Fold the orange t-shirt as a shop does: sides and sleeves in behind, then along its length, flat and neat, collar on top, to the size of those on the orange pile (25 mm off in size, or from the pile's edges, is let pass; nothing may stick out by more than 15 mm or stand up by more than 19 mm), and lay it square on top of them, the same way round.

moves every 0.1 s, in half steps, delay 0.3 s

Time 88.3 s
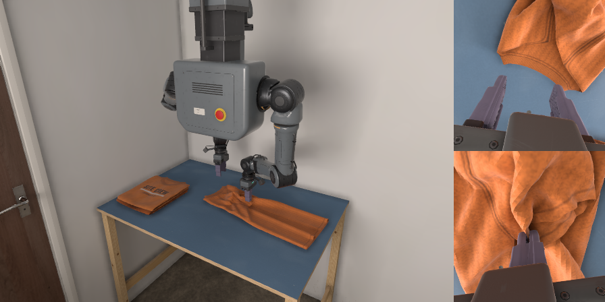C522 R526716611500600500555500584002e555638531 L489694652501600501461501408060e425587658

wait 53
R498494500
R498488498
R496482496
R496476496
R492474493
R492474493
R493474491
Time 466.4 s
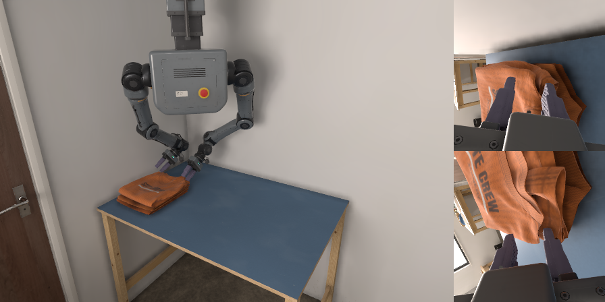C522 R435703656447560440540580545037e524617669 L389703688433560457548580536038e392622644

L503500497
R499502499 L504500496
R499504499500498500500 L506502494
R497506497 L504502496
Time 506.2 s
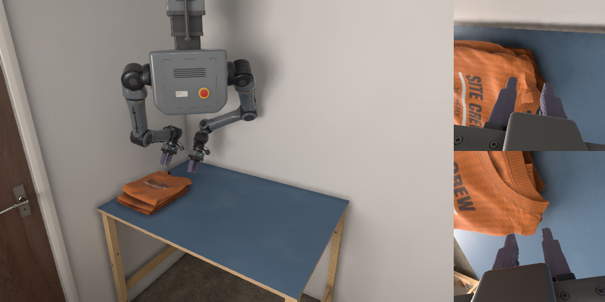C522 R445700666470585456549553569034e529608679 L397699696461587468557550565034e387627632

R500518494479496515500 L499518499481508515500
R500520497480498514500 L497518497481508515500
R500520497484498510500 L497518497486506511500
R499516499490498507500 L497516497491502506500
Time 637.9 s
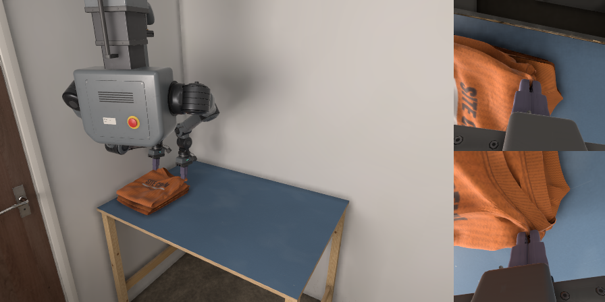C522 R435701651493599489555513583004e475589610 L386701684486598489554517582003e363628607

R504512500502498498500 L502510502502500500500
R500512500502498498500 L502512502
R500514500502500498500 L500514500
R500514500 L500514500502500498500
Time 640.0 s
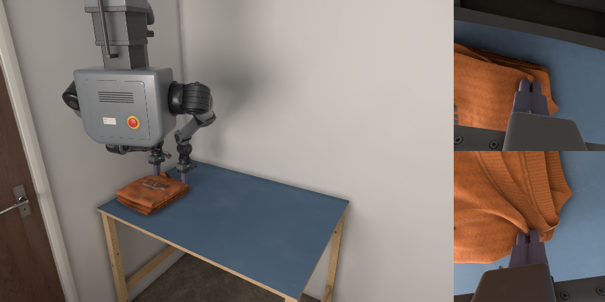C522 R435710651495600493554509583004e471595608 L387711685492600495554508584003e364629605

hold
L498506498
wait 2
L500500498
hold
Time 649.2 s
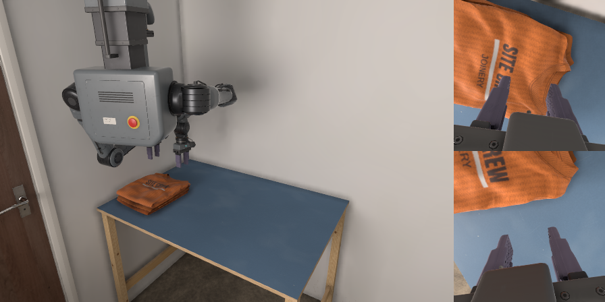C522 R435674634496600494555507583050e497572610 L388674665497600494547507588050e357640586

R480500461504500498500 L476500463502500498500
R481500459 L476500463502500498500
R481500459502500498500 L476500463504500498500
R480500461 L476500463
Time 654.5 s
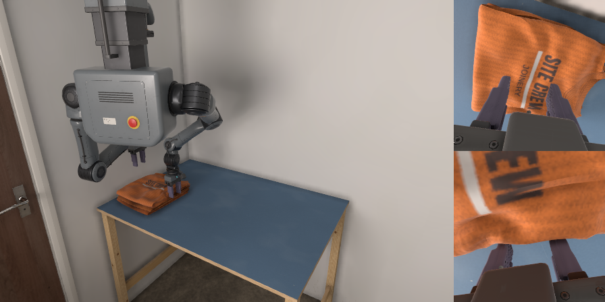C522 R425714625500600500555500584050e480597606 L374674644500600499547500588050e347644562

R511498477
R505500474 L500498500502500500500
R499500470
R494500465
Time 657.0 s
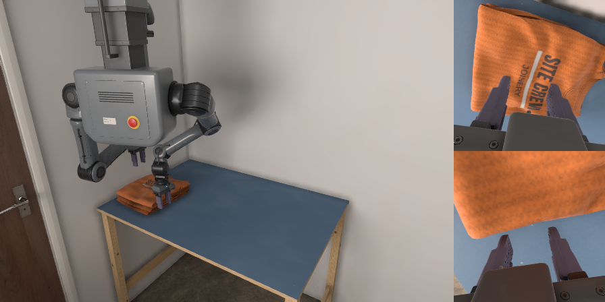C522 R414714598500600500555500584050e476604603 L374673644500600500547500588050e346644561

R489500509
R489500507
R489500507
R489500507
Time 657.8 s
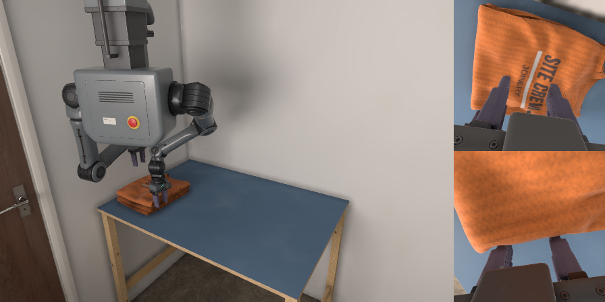C522 R410714601500600500555500584050e471604603 L374673644500600500547500588050e346644561

hold
R500500500500500500462
R502500498
R505498494
R509498493
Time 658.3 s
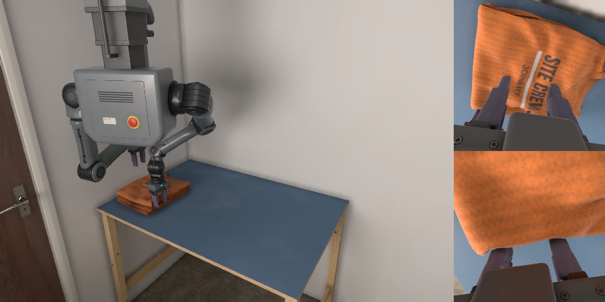C522 R409714602500600500555500584050e471604603 L374673644500600500547500588050e346644561

R513496493
R515492494
R513490493
R513486493
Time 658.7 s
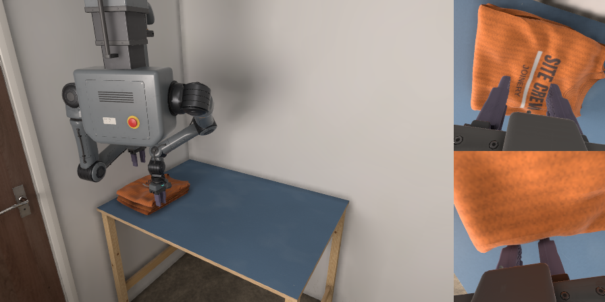C522 R411713601500600500555500584012e473603603 L374673644500600500547500588050e347644561

R511482495
R510478499
R510474501
R508468503
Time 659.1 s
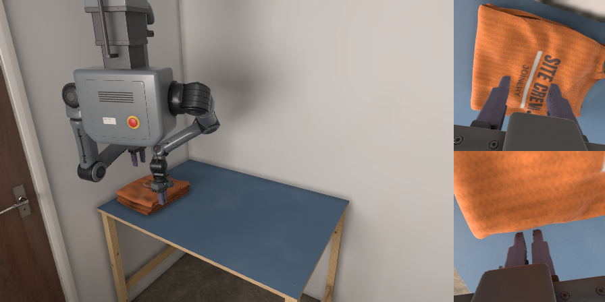C522 R414710599500600500555500584012e477602604 L374673644500600500547500588050e347644561

R505464507500500502500e513476512
R507460511e513472514
R507456513e511472513
R502448514
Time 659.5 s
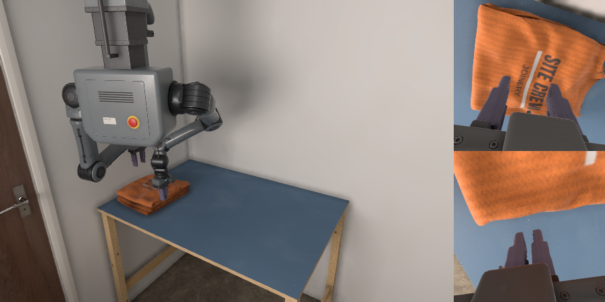C522 R415703600500600500555500584012e480598606 L374673644500600500547500588050e347644561

R502444516
R502438520
R501434522
R501438524e502448516
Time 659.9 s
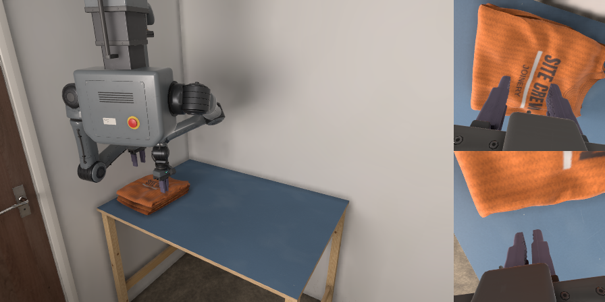C522 R416692603499600500555500584012e483591608 L374673644500600500547500588050e346644561

R501444522e496434520
R500456516e496448514
R501470510
R500484504
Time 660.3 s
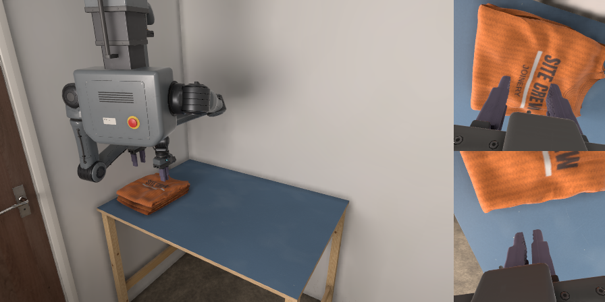C522 R417678608500600500555500584012e484579612 L374673644500600500547500588050e346644561

hold
R500500502
L500500500
hold
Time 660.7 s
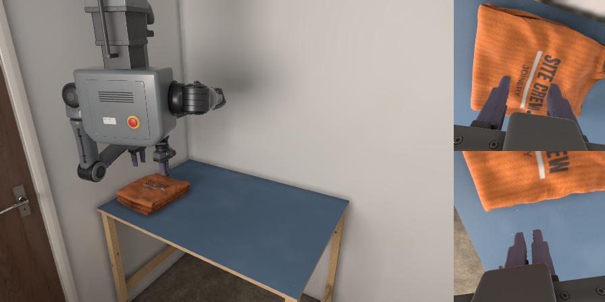C522 R417673610500600500555500584012e484576613 L374673644500600500547500588050e346644561

hold
R505500509
R512500517
R521500531
R526500539
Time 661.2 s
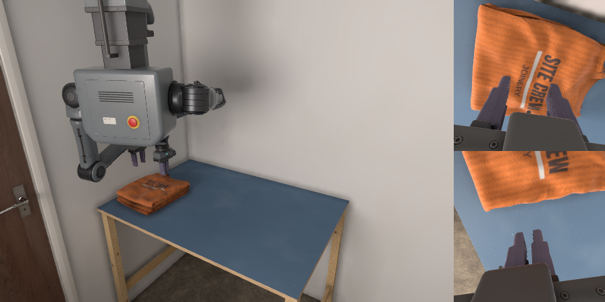C522 R417674611500600500555500584012e484576613 L374674644500600500547500588050e346644561

R529500546
R531500548
R531500548
R533500548
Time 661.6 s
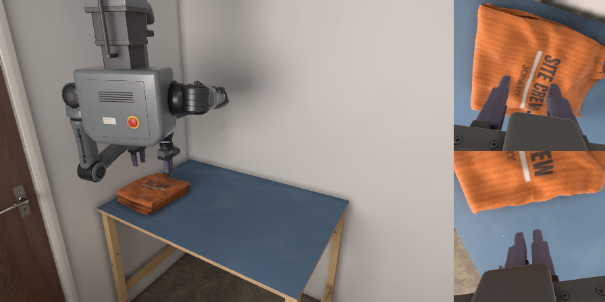C522 R422674619500600500555500584012e489574612 L374673644500600500547500588050e346644561

R533500548e512486499
R532500550
R530500550
R531500546
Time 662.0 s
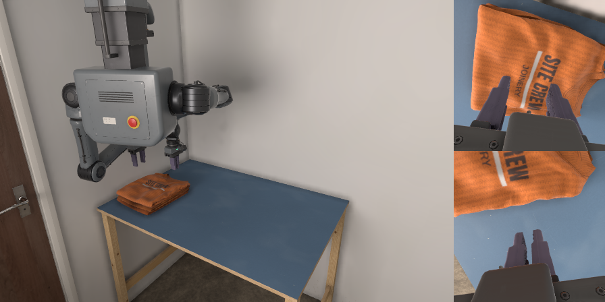C522 R430674629500600500555500584012e493572611 L374674644500600500547500588050e346644561

R531500546
R529500544
R520500533
R514500522
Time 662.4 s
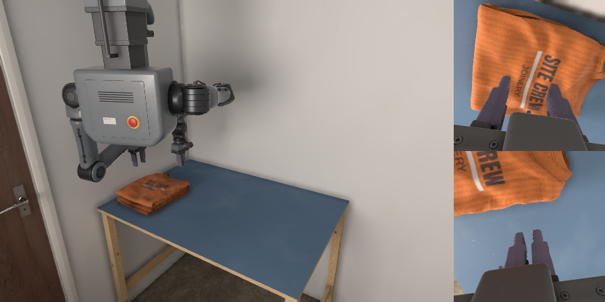C522 R436674640500600500555500584012e495571611 L374673644500600500547500588050e346644561

R507500511
hold
hold
R493506495500500498538 L501506508
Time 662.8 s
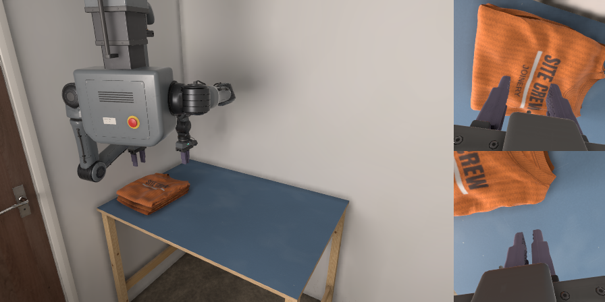C522 R440674645499600500555500584012e495570611 L374673644500600500547500588050e346644561

R485512490 L504512517
R476518485 L505518527500502500500
R470524482 L506524533
R466532480 L506530537500502502500
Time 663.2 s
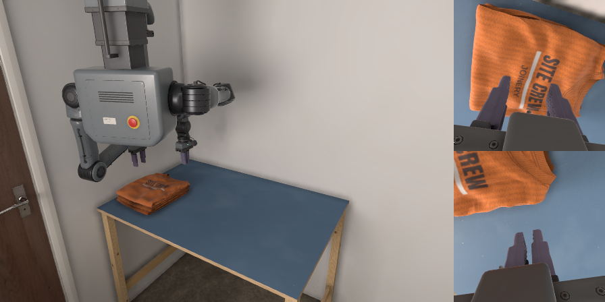C522 R438675644500600500555500584012e494571611 L375675645500600500547500588050e347644563

R464534480e471520503 L506536539502502502500
R466536480e470520503 L506538537502502502500
R470536484 L506536533502502502500
R473536487 L505536529502504500500
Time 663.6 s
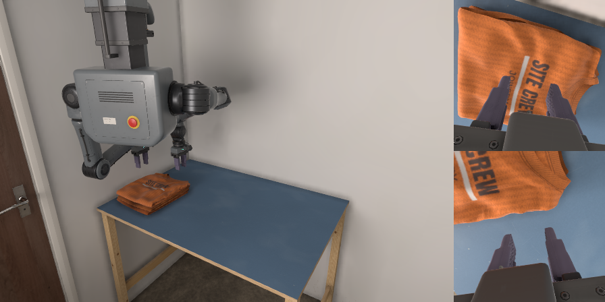C522 R431681640500600500555500584050e488576612 L376681653499600500549500587050e350644569

R477538487 L503536523
R481538492 L502536518500502502500
R483536494502500500500 L502536516502502502500
R487536494 L500536514
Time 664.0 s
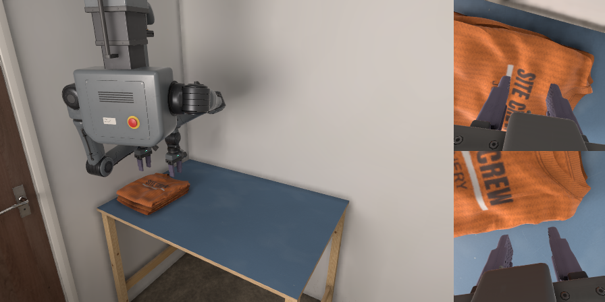C522 R425690637500600500555500584050e482582612 L377690660499600501551500586050e352643573

R489536495 L501536510502502500500
R492536497 L501536508502504502500
R494534499 L499536506
R496536500 L500536504500502500500
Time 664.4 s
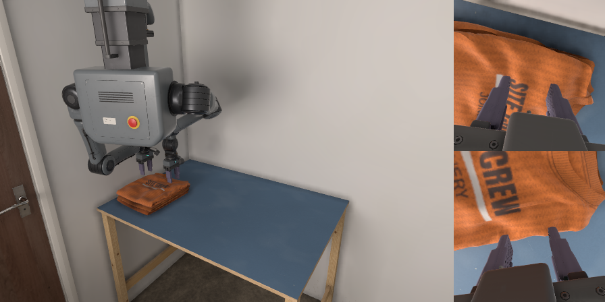C522 R422698636500600500555499584050e477588610 L377698663498600502552500586050e353642576

R496534500 L500534502500502500500
R498530500 L500530502502502502500
R500526502e484510496 L500526500502502502500
R500520500 L500518500
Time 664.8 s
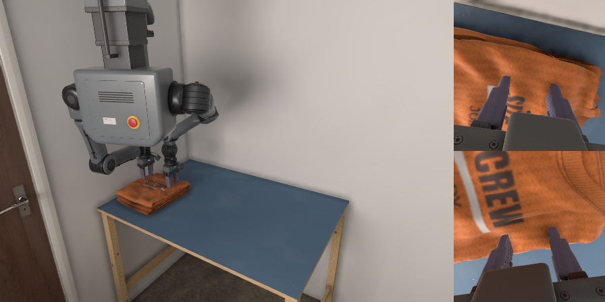C522 R421706636500600500555499584050e474593609 L377706664497600502554500584050e353642577

R500512500 L500512500
L500506500
R500500500
R500490500 L498490500
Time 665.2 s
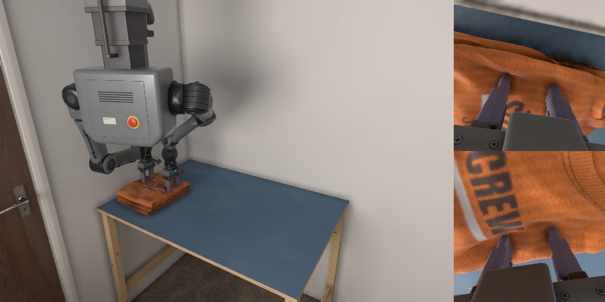C522 R421710636500600501555499584050e471595608 L377710664496600503554500584050e353642577

R500478500 L500478500
R500470500 L500470500
R500468500 L498468498
R495472493 L495472493
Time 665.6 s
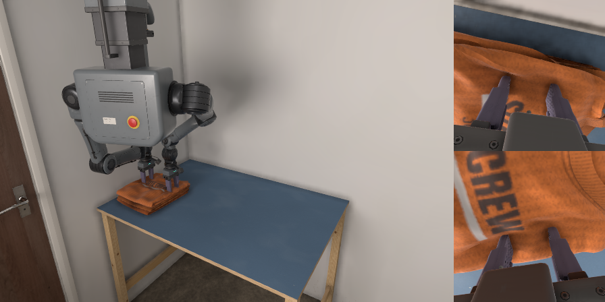C522 R421708636500600501555499584050e472593608 L377708664496600503554500584050e353642577

R490478485 L490478485
R481484472 L481484474
R474488461 L474490461
R467494452e488502501 L469492452
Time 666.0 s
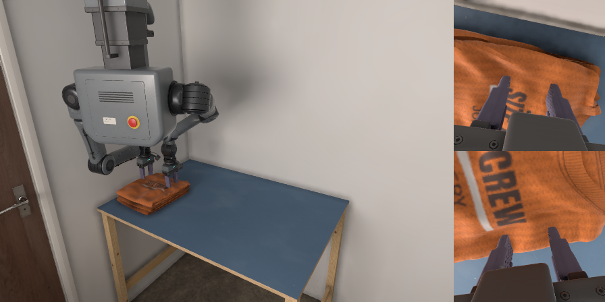C522 R420702634500600501555499584050e475590610 L376702662496600503554500584050e351642575

R464498447e482504500 L464496447
R464500446 L462500447
R464502446 L464504447
R467506452 L469508452
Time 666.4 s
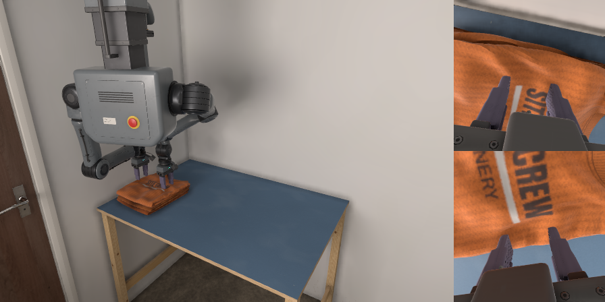C522 R413700624500600501555499584050e473591610 L370700652496600503554500584050e347644564

R471510458 L473512459
R479516469 L479514469
R488518483 L486518480
R495526493 L495526493
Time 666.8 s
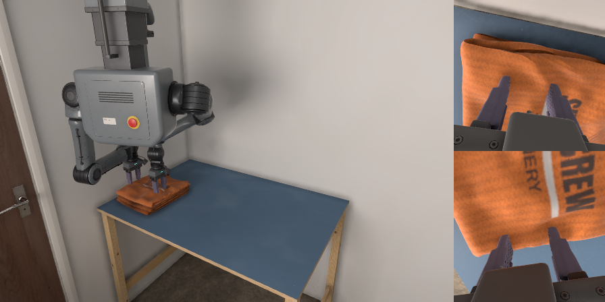C522 R406701613500600501555499584050e468594608 L362702642496600503554500584050e344644552

R498532498 L498532498
R500528498 L500528500
R500522500 L500522500
R500514502 L502514500
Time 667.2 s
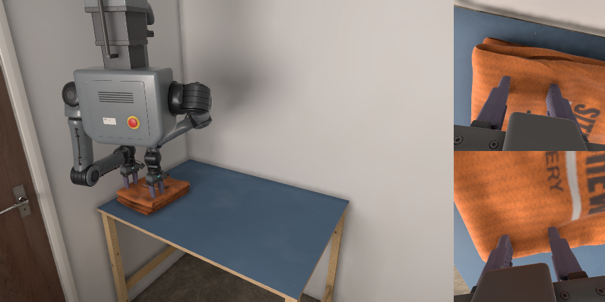C522 R404707611501600501555499584050e466598606 L360707639496600503554500584050e344643550

R500508500 L502510500
hold
hold
hold
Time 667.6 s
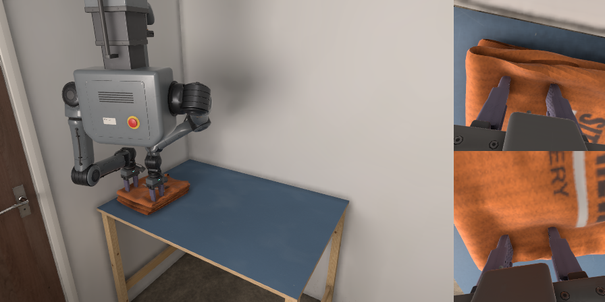C522 R404710611500600501555499584050e465600605 L360711639496600502554500584050e345644550

R500496500 L500494500
R500488500 L500486500
R500478500502500498500 L500478500502500498500
R500470498 L500472498502498496500
R502462496502500498500 L501464494502498496500
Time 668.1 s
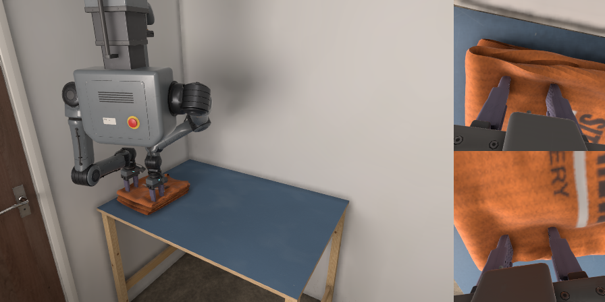C522 R404710611500600501555499584050e465600605 L361710639496600502554500584050e345644550

R504458496504500496500 L503458494502498496500
R503456492504500496500 L503456494502498496500
R501456490504500498460 L503456492504498496460
R503456488502500498460 L503456488504498496460
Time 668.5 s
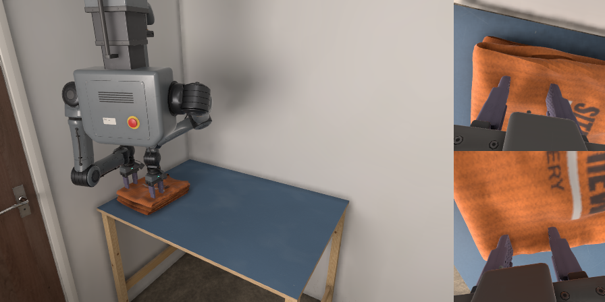C522 R404702610502600503555497584050e467596607 L361702638498600504553497585050e346643547

R506456487502500496460 L506456487502498496460
R506456487504500496500 L506454485502496496500e506496483
R504454484504500498473e494462513 L506454485e506496483
R506454483502500498500e488448519 L506454481502498498464e502496482
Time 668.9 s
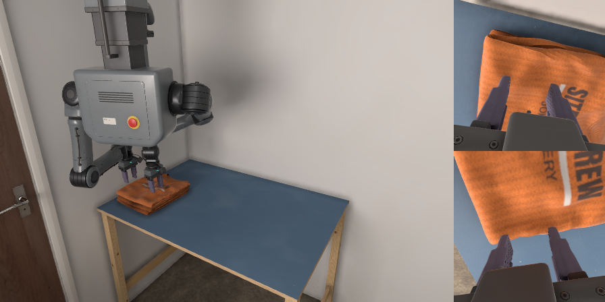C522 R405692608504600506555493583041e469592609 L361693636501600507552493585050e346643543

R506454481502500496500e484444516 L506454481502498496500e500496482
R507454477502500496500e482444514 L508454479502498496500
R509454477502500496500e483442512 L509454477502498496500
R508458479502500498500e483448508 L509458477502498496500
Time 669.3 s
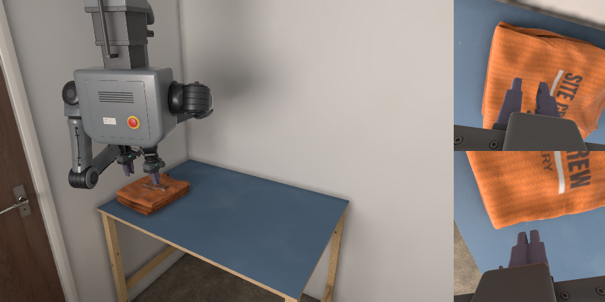C522 R406682605505599509555490583004e467582613 L363682633503600510550490586010e347642539

R506464479502500498500e491460507 L508464479502498496500
R504472484e490472503 L506474485
R503482488e492472503 L503482490500498498500
R503490494 L503490494
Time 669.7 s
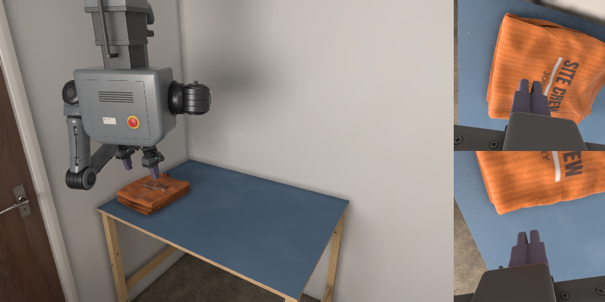C522 R408672600507599511554487583004e464570615 L365672628506599512548487587005e346640534

L502496496500500500500
R500500500 L500500500
hold
hold
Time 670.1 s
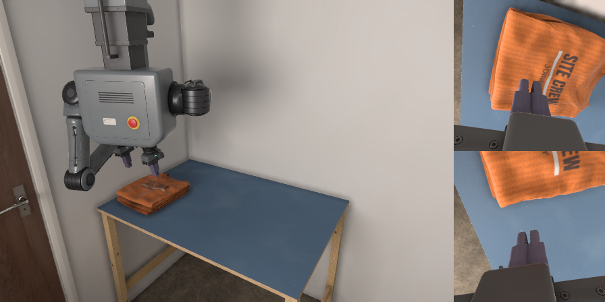C522 R409669597507599511554486583004e463567615 L366669625507599512547486587005e346641534

hold
R503500506 L503500506
R508500515 L508500515
R517500526 L517500526498500502500
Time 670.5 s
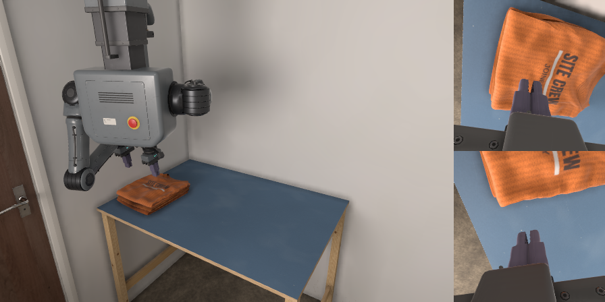C522 R409669597508599511554486583004e463567615 L366669625507599512547486587005e346641534

R522500533498500502500 L522500533
R524498537 L522500535498500502500
R522498535498500502500 L524498535496500502500
R520500535498500502500 L522498535
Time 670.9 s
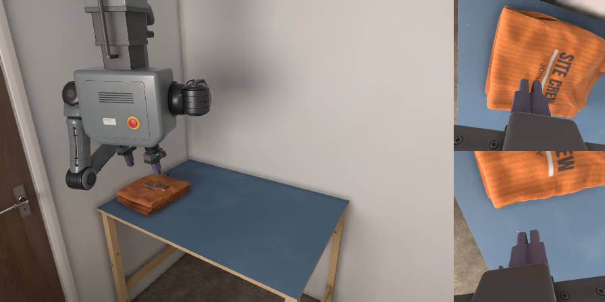C522 R412669602507599510554487583004e468566615 L369669631506599511547487587005e345642541

R524500535498500502500 L522500537498500502500
R524500533498500502500 L524500535
R522500535498500502500 L524500535498500500500
R522500537498500502500 L522500535496498500500
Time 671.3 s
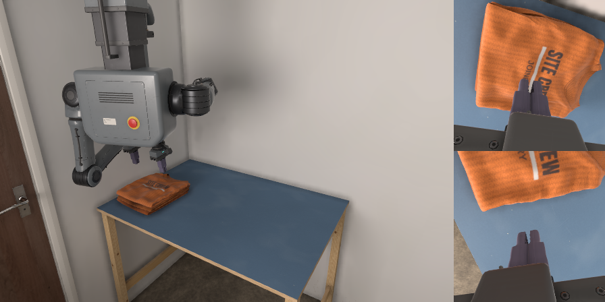C522 R417669610506599509555490583004e476565615 L374669638504600509547490587005e347644552

R522500535498500502500e527490497 L522500533
R517500526498500502500e516490498 L517498526498500502500
R512500517 L512500517
L505500509
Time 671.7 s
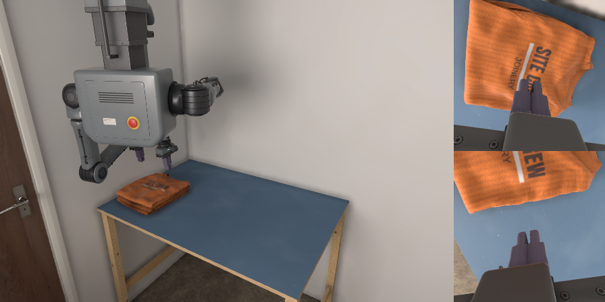C522 R422669618504600507555492583004e482563615 L379669646504600507547492588005e350644561

hold
hold
hold
hold
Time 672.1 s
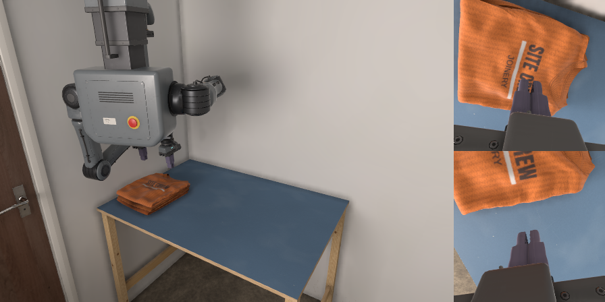C522 R424669620504600506555493583004e484562614 L381669649503600506547493588005e350644565

R505500507 L503500506
R510500515 L508500515
R517500526 L517500526
R520500533 L522500533
R522500535 L524500535
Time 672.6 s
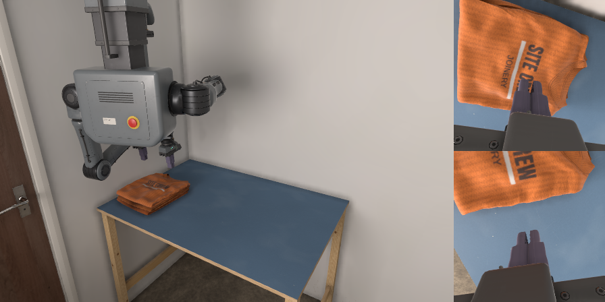C522 R425669622504600506555493583004e485562614 L381669650503600506547493588005e351644566

R524500535 L522500535
R524500537 L522500535
R522500535 L522498535
R522500535e506488499 L522498535
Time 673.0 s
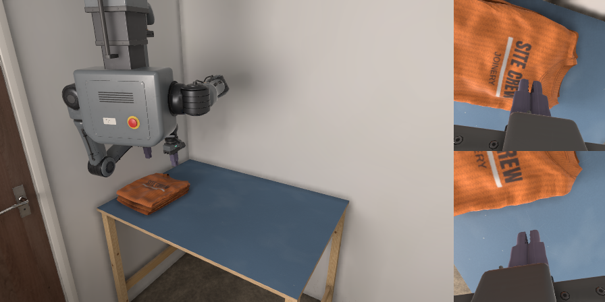C522 R429669629504600506555493583004e488562614 L386669657503600506547493588005e354643574

R524500535e506490501 L524500535
R522498537 L524500535
R522500533 L522500533
R517498526 L517500526
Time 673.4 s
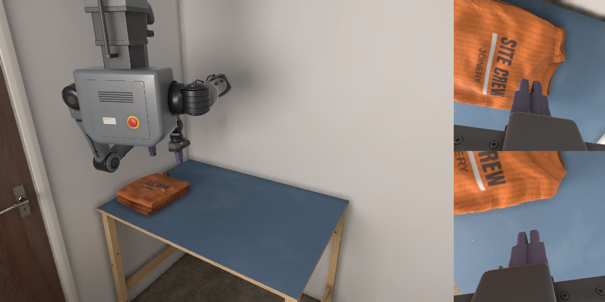C522 R434669637504600506555493583004e490560613 L392669665503600506547493588005e358641582

R512500517 L510500517
L505500509
R502502502
hold
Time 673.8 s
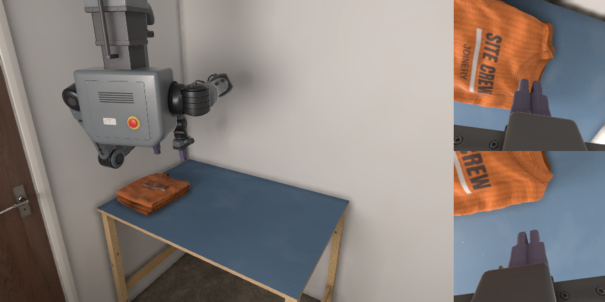C522 R438669643504600506555493583004e492560613 L395669671503600506547493588005e361639587

R500500500
R498500498500500500540
R489504495498500500540
R475510489498500500540
R462516482500500500540
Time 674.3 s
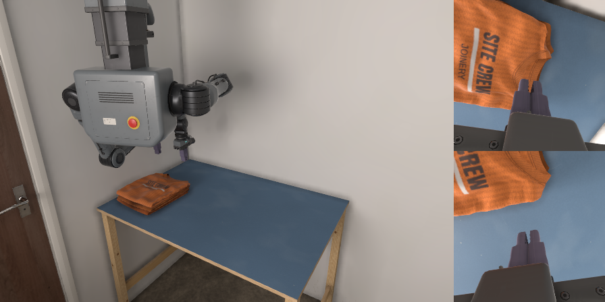C522 R439669644504600506555493583004e492560613 L396669672503600506547493588005e361639588

R454520477500500500535
R445528473
R439534471498500502500
R439534473e447526504
